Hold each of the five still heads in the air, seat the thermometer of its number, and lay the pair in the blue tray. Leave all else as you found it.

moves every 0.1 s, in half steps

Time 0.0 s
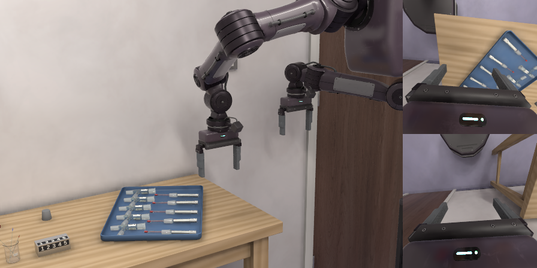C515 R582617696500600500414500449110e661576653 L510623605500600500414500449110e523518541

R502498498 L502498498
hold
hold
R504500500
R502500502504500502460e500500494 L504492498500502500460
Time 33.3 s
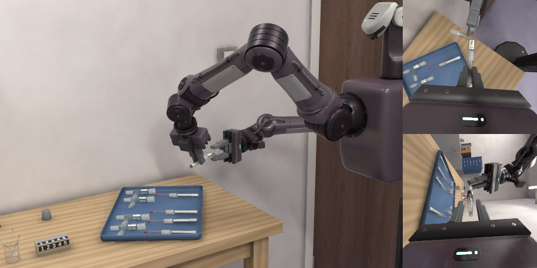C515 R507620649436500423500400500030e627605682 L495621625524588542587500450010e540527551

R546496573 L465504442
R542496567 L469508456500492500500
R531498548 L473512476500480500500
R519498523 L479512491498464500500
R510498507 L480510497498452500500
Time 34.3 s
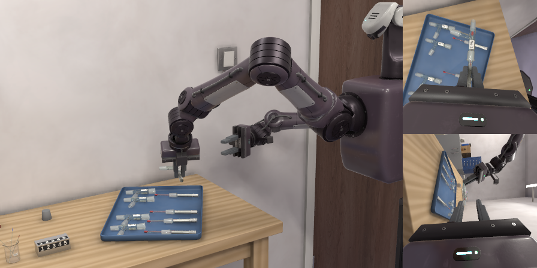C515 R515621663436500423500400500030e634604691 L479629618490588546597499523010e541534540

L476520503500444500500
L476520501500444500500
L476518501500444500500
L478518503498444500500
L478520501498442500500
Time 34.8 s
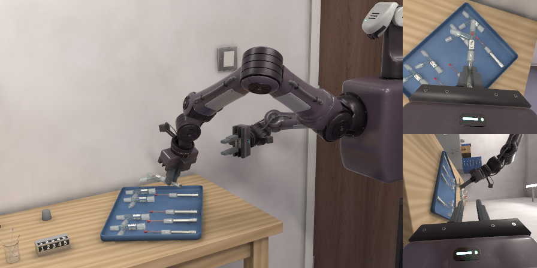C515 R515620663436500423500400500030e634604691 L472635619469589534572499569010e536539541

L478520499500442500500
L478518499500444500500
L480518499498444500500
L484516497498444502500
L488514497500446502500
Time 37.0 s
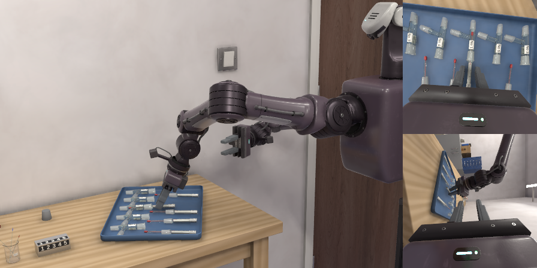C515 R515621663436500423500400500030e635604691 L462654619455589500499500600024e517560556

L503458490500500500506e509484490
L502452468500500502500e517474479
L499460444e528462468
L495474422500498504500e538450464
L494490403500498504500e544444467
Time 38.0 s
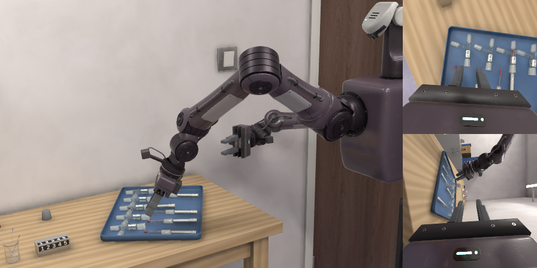C515 R515620663436500423500400500030e634604690 L459644585450587499497499600030e535539542

L503498488
L502498496
L502498498
hold
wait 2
L494514498500500502496
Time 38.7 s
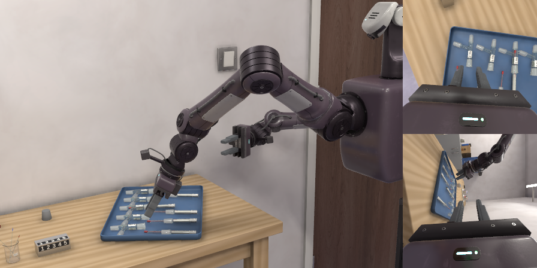C515 R515620663436500423500400500030e634604690 L458645584450587499497500600030e536538542

L484530497
R502498498 L476540497
L476540497
L484530499
L492516500
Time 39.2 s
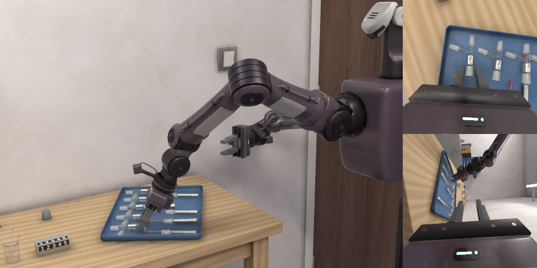C515 R515620663436500423500400500030e634604690 L452655584450587499497500600026e529546543

L500506500
hold
hold
L502498498500500500474
hold
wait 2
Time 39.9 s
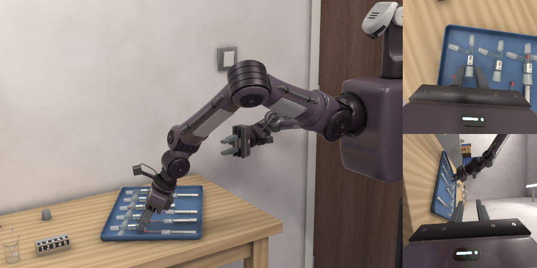C515 R515620663436500423500400500030e634604690 L452656584450586499497500600022e529547543

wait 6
L502498502
hold
hold
L502498498
hold
L502496498
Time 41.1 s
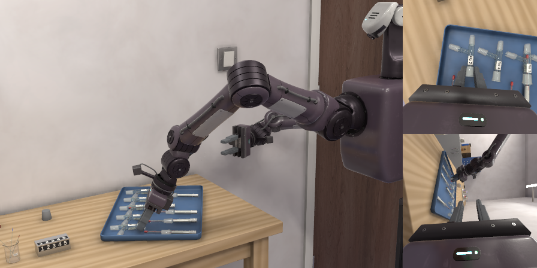C515 R515620663436500423500400500030e634604690 L452656584450586499497500600018e529547543

L504476500
L506456504500502500500
L513448511500504500500
L521452519500510500500
L521466523500524500500
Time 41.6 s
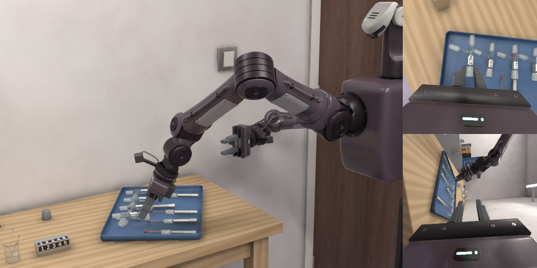C515 R515620663436500423500400500030e634604690 L454646586450587501501500600018e533541542

L520478527500540500500
L528480538502552500500
L539476548502558502500
L547474553502560502500
L549474555502560500500
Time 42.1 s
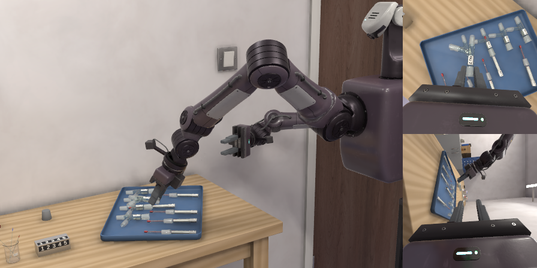C515 R515620663436500423500400500030e634604690 L463640597455586524547500588018e540534540

L547474555502560500500
L547474553500560500500
L549474551500558500500
L549474551502558500500
L551474551502560500500
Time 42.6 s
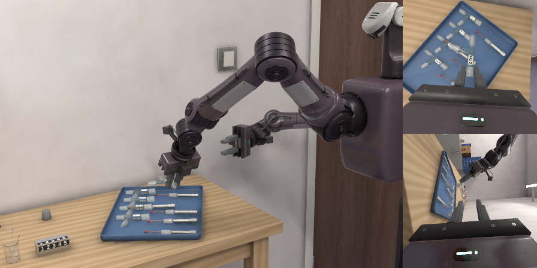C515 R515620663436500423500400500030e634604690 L476633612475586545587500549018e544531540

L551474551502560500500
L549474549502560500500
L549474547500560500500
L551474547500558500500
L551474547502558500500
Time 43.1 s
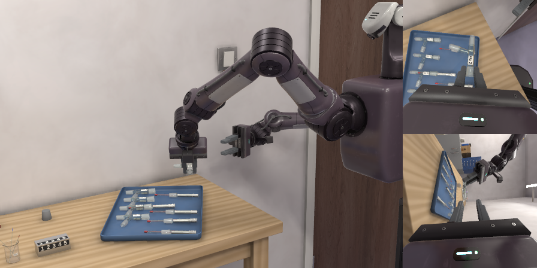C515 R515620663436500423500400500030e634604690 L489627626503586552600500494018e542529545

L546476541502558500500
R502498496 L538480532500554500500
R493498480 L532484526500542500500
R483498457 L527488522502528500500
R470498432 L525490526502514500500
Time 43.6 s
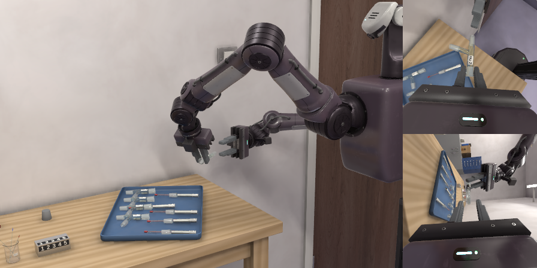C515 R513621660436500423500400500030e632604688 L498623634524585546589500454018e538526554

R463498422 L524492530
R466498430 L517494521
R477498449 L510496507500500500500
R490498473
R500496492
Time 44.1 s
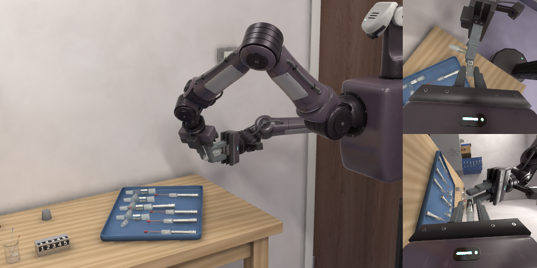C515 R504621643436500423500400500030e625604679 L502621639526585545587500450018e538526555

hold
L502498500
R504498498500500500470
hold
R504498498
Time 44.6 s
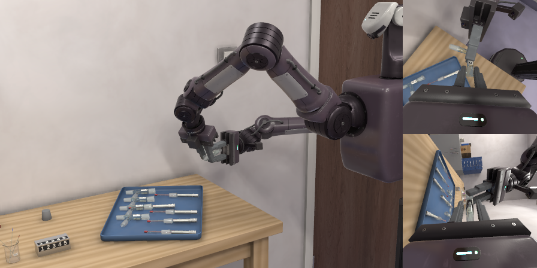C515 R504620643436500423500400500030e625604680 L502621639526585545587500450018e538526555

hold
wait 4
L504498498500500500516
hold
hold
hold
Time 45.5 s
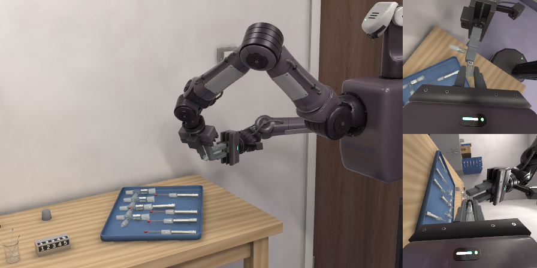C515 R504620643436500423500400500015e625604680 L502621639526585546587500450021e538526555

hold
hold
hold
hold
L497482488500500500496
L489468475e509504483
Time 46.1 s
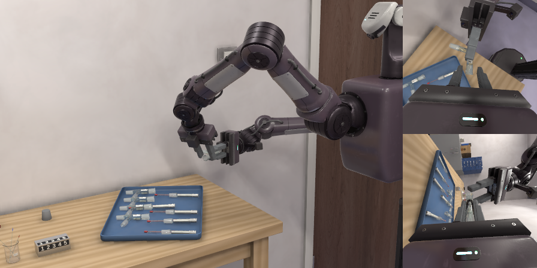C515 R504621643436500423500400500015e625604680 L502620638526585545587500450034e538526554

L488468473500494502500
L489476475500484500500
L491484479500470500500
L491490485500456500500e515516457
L489494483498448500500e513526451
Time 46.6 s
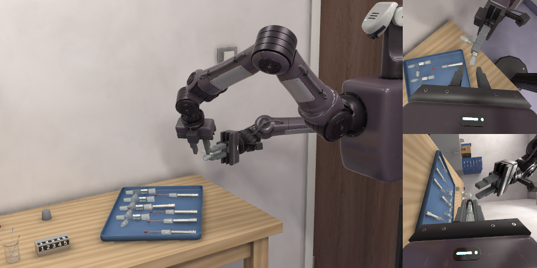C515 R504620643436500423500400500015e625604680 L497615632513585551597500475030e544527545

L489498479498446500500
L489504477500444500500
L487512477500444500500e510526465
L489518477498444500500e502530470
L489522479498444500500
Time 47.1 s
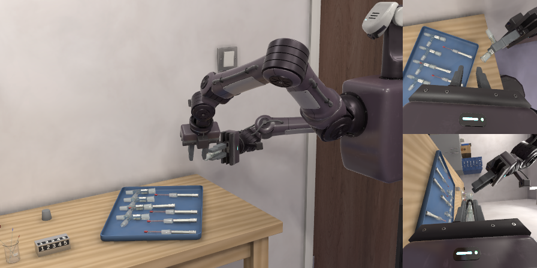C515 R504621643436500423500400500015e625604680 L493618626486586550596499528030e549534533

L489526477498444500500
L489532477498444500500
L489536475498444500500
L492542473500444500500
L492544473500444502500
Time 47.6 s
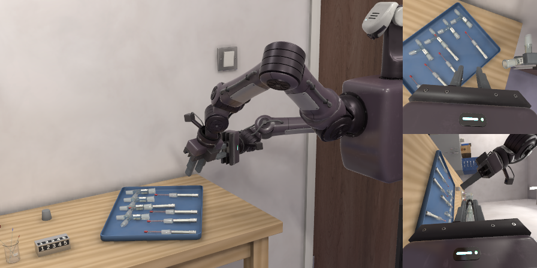C515 R504620643436500423500400500015e625604680 L490627620465586537572499570030e547535533

L492542473498444500500
L494542474498444500500
L494542474498444500500
L494542472500444500500
L494538474500448502500
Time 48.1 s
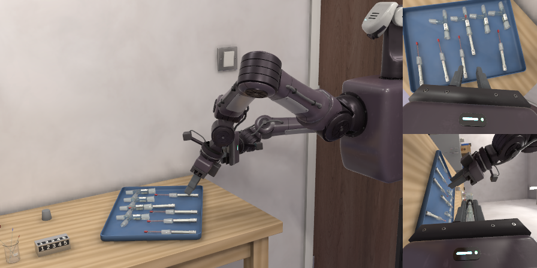C515 R504621643436500423500400500015e625604680 L487641612451586511522499598030e535541540

L497528480498460502500
L499520486498472500500
L501510490500484500500
L502502494500494500500
L504498496500498500500
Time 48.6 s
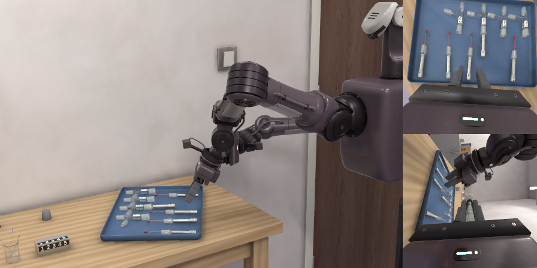C515 R504620643436500423500400500015e625604680 L486645609450587501503500600030e528547544

hold
hold
hold
L494512500500500500488
L484528499
L478540499
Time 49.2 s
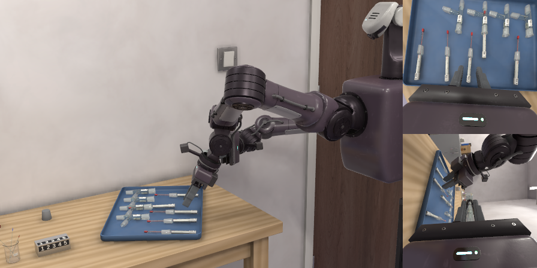C515 R504620643436500423500400500015e625604680 L483649609450587501503500600030e526549545

L478540501500498500500
L486532499
L494518500
L500506500
hold
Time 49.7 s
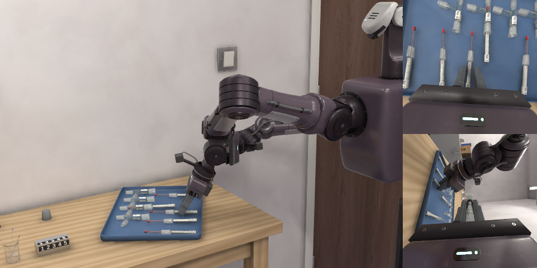C515 R504620643436500423500400500015e625604680 L480656610450587501502500600018e523555546

hold
L502498498500500500482
hold
hold
hold
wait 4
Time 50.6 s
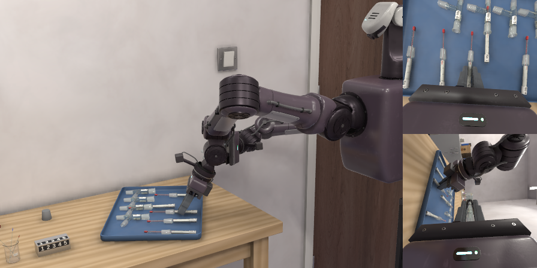C515 R504620643436500423500400500015e625604680 L480656610450587501502500600010e523555546

L502478498
L502456498
L502444496500504502500
L502448494500512500500
L500462498500526500500
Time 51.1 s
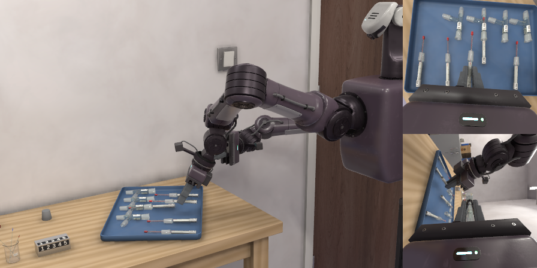C515 R504620643436500423500400500015e625604680 L480646609450587503506500600010e528547544

L500476502500540500500
L502482502500550500500
L504480500500558500500
L504478500500560500500
L504476500500560500500
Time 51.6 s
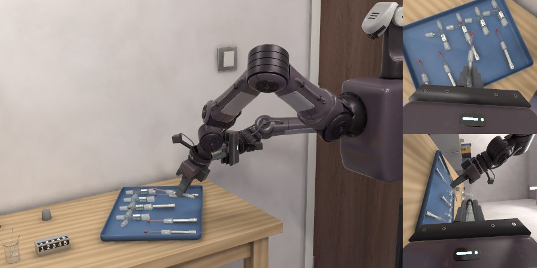C515 R504620643436500423500400500015e625604680 L480640609457587525551501586010e541537538

L504474498500560500500
L504474496500558498500
L504474496500558498500
L506476496500560500500
L506474494500560500500
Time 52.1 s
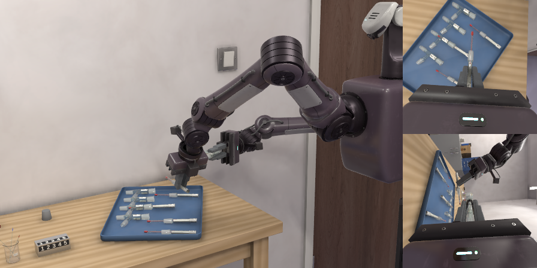C515 R504621643436500423500400500015e625604680 L481634609477587544589501545010e547533536

L508474494498558500500
L508476494498558500500
L508476494500560500500
L508478494500560500500
L508480494500558500500
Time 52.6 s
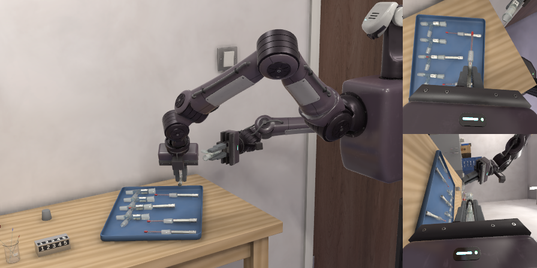C515 R504621643436500423500400500015e625604680 L482628607504588548600501490010e545529541

L510484497500556498500
L510486497498552498500
L510482501498538500500
L512476507500522500500
L515476515500510500500
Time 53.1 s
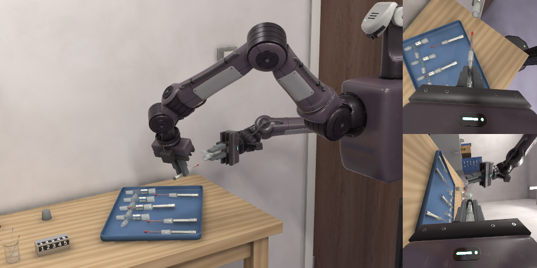C515 R504621643436500423500400500015e625604680 L484623608523588542588500452010e541526551

L517482523
L513490519
L508496506
hold
hold
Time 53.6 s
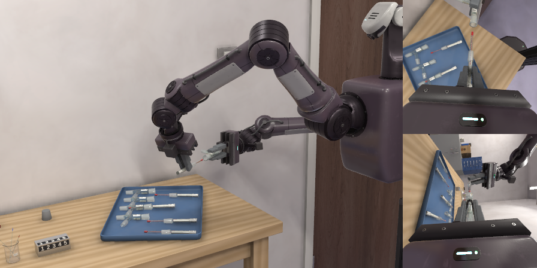C515 R504621643436500423500400500015e625604680 L486621611524588541587500451010e542525552

L504496500
hold
hold
hold
L511498515
L520498531
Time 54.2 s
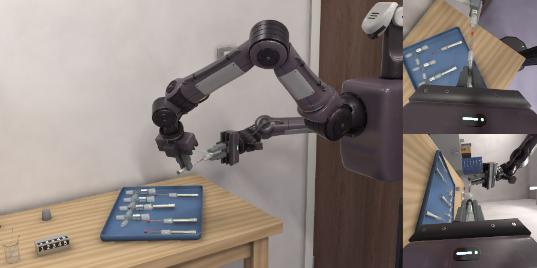C515 R504621643436500423500400500015e625604680 L487621612524588541587500451010e542525552

L526498540
L526498542
L526498542
L522498535
L515498519
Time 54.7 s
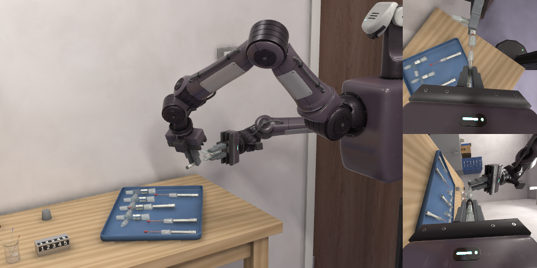C515 R504621643436500423500400500015e625604680 L493621623524588541587500451010e541525553

L508498506
hold
hold
hold
L506498500
L508498502
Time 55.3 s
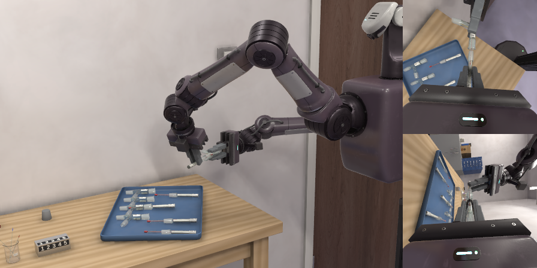C515 R504621643436500423500400500015e625604680 L494621624524588541587500451010e541525553

L508498506e490512495
L508498508e488514493
L508498508e490510497
L508498508
L510498509
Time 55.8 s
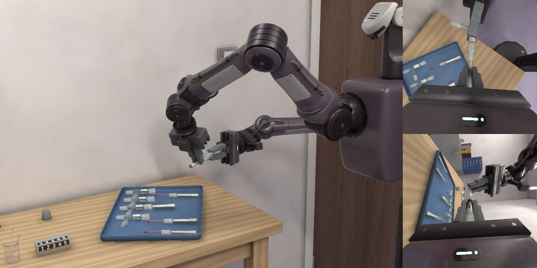C515 R504621643436500423500400500015e625605680 L495621627524588541587500451010e540527551

L510496509
L509496511
L508498508
L508498508
L510498509
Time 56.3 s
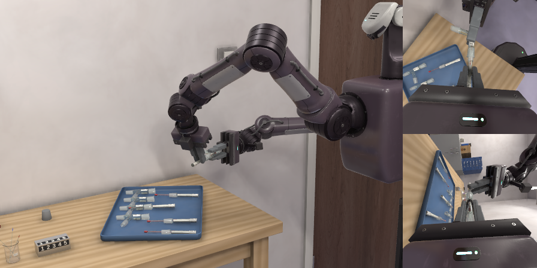C515 R504621643436500423500400500015e625605680 L497621629524588541587500451010e539527552

L509498511
L509498511
L509498511
L510498509
L510498507502502500500
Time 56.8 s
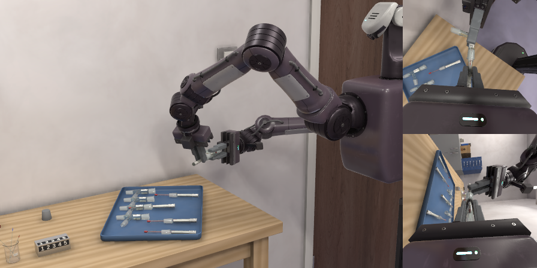C515 R504621644436500423500400500015e625605680 L497621631523588541587500451010e539527552

hold
L506498500
L504498496
hold
hold
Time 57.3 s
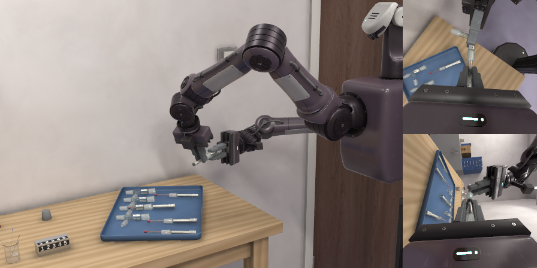C515 R504621644436500423500400500015e625605680 L497621631523588541587500451010e539527552

hold
R504498496500500500515
hold
hold
hold
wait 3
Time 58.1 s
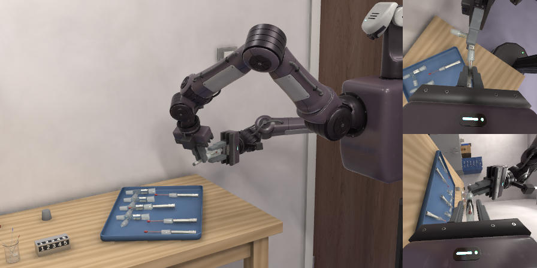C515 R504621643436500423500400500030e625605680 L498621631524588541587500450010e539527552

hold
R515496519 L493498482
R528496542 L482498461
R538498564 L473500446
R546498573 L468504440500498500500
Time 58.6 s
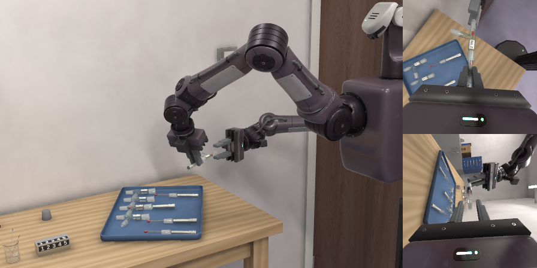C515 R510621654436500423500400500030e629605685 L493621622524588542587500450010e540527551

R542498567 L473508452500488500500
R531498548 L484508471500476500500
R519498523 L485508479498462500500
R510498507 L483510479498452500500
L479514475500446500500
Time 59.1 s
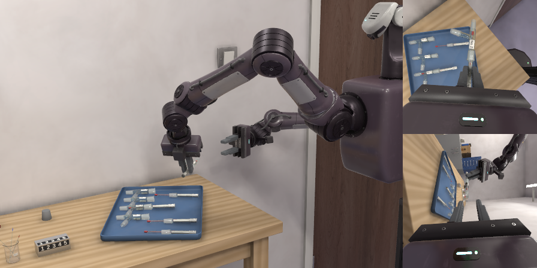C515 R515621663436500423500400500030e634604690 L486624614510588547598499480010e543529544

L478518471500444500500
L476520468498444500500
L476520468498444502500
L476520468500444502500
L476518466500444500500
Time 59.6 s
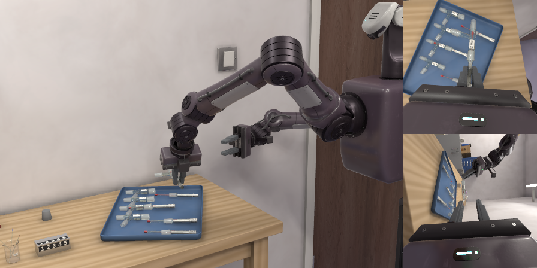C515 R515621663436500423500400500030e634604690 L479631606485588545594499534010e547533536

L476520464500444500500
L476520464498444500500
L476520464498444500500
L476520463498444500500
L478518465500444500500
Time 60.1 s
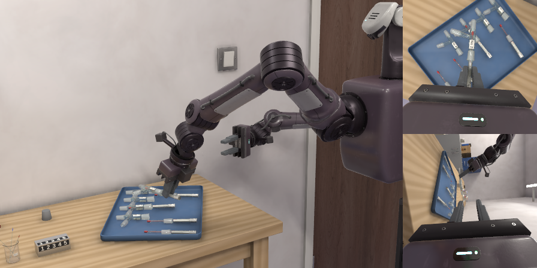C515 R515621663436500423500400500030e634604690 L471637596465589530563499578010e547535533

L480518465500444500500
L480520463498444502500
L480518465498444502500
L486516469500444500500
L489514475500450500500
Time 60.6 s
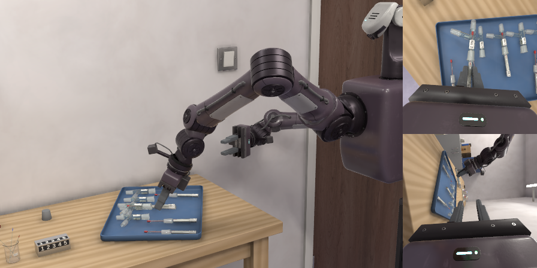C515 R515621663436500423500400500030e634604690 L465642587455589508515499599010e541539535

L491516479498462500500
L493524482498476500500
L495538484500488500500
L497546488
L498538494
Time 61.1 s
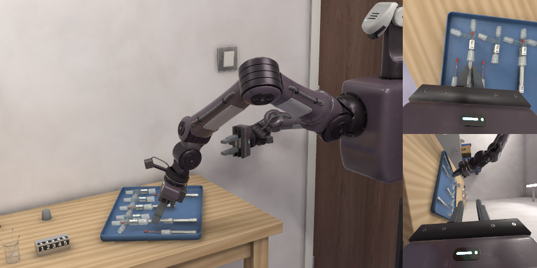C515 R515621663436500423500400500030e634604690 L463652583455589500499500600010e535544537

L502524498
L504508500
L502500500500500500514
L502498498
hold
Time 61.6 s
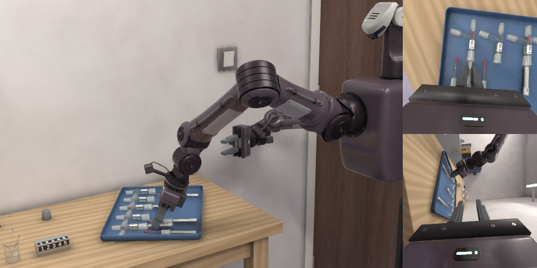C515 R515621663436500423500400500030e634604690 L463654583455589500499500600010e533546538

hold
hold
hold
hold
hold
L502482500
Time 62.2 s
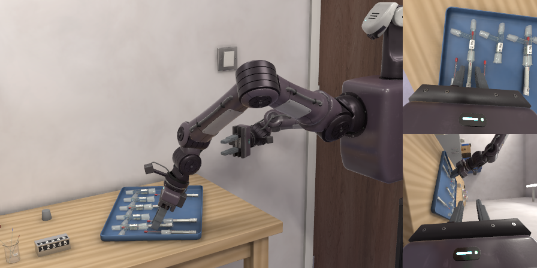C515 R515621663436500423500400500030e634604690 L463654583455589500499500600024e533546538

L502466504500500502506
R504496498 L501458516500502502500
L496460532500504502500
L489470551500508504500
L486484563500510506500
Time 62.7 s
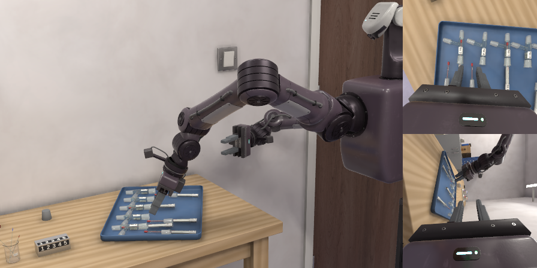C515 R515620663436500423500400500030e634604690 L461645592452588502504500600030e534545538

L489492553500510506500
L494494538502506504500
L499494520
L502496508500502502500
hold
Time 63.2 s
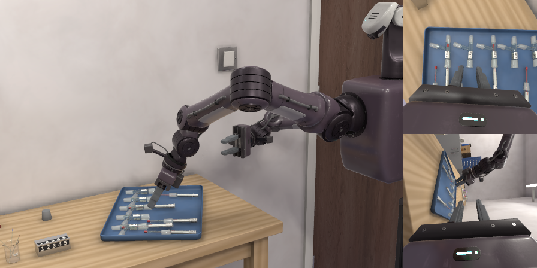C515 R515620663436500423500400500030e634604690 L459645600450587504508500600030e530549540

hold
hold
L494514500500500500496
L484530501500498500500
L478540503
L478540503
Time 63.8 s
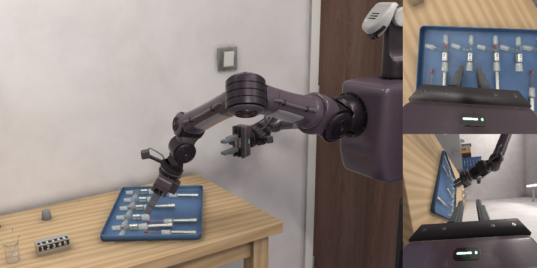C515 R515620663436500423500400500030e634604690 L456650600450587503507500600026e526554542

L486530501
L492516500
L498506500
hold
hold
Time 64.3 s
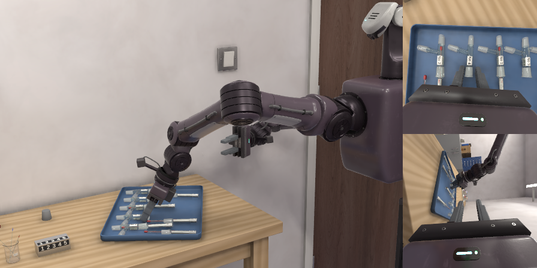C515 R515620663436500423500400500030e634604690 L453656601450587503507500600026e524558543

L504498498500498500474
hold
hold
hold
hold
